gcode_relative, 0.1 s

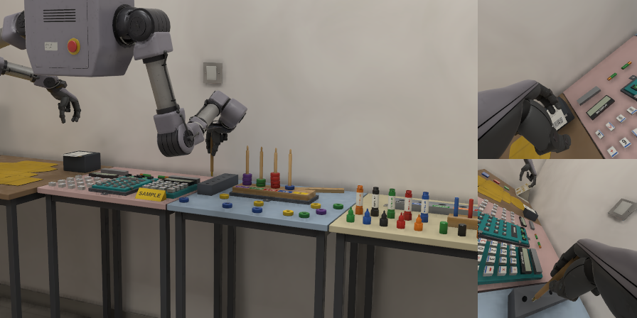R 476 -186 161, 17 23 -96, 57 77 28, 4, tips 15 37 124, 21 58 125, 5 54 125, -12 41 57, -27 38 53. L 439 463 244, 0 0 -100, -100 0 0, 48, tips 15 -15 124, 23 -78 125, 5 -78 125, -11 -40 66, -27 -38 59. Base. Camera -1507 -1339 526, 87 46 -17, 47 -88 1

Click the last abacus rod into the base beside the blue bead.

T1 G91 G1 X0.9 Y-22.2 Z0.4 A-0.1 B0.2 C-1.4 S0.0
T1 M100 (ring) -0.1 0.6 -1.1
T2 G91 G1 X0.0 Y0.0 Z0.0 A0.0 B0.0 C0.0 S48.0
